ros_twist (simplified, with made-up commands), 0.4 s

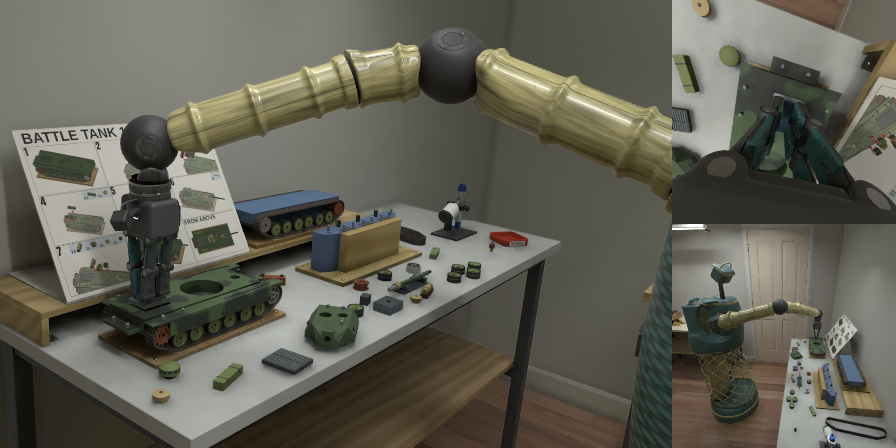R 918 68 106, 0 0 -100, 100 -7 0, 13. Camera 119 772 512, 52 -81 -26, -83 -55 7

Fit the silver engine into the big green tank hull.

twist: {linear: {x: -0.001, y: 0.003, z: -0.022}, angular: {x: 0.00, y: 0.00, z: 0.00}}
gripper: {position: 0.011}
